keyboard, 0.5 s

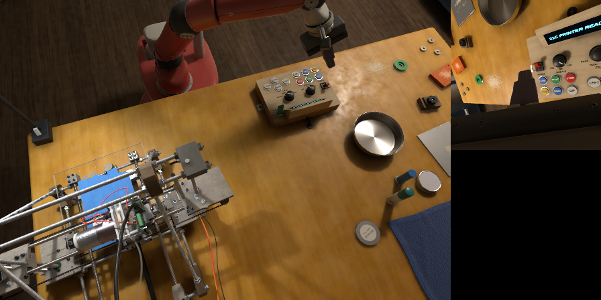R 312 684 583, 46 86 -20, -87 40 -28, 0. Camera 833, 1 91 40, 100 -1 0

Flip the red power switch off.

> d20 f63 s34 q1
